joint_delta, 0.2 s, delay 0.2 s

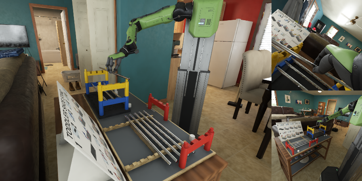R joints -33 76 105 -44 98, 428 -536 243, 26 -16 -95, 76 -57 30, 7, tips 14 34 126, 20 56 127, 4 56 125, -10 40 66. Torso joints 846. Base. Camera 1245 -144 441, -90 -26 -34, -28 96 3

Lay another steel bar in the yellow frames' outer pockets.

R506494500498491493t500514496i500493497m500493497r500500499 B500500448
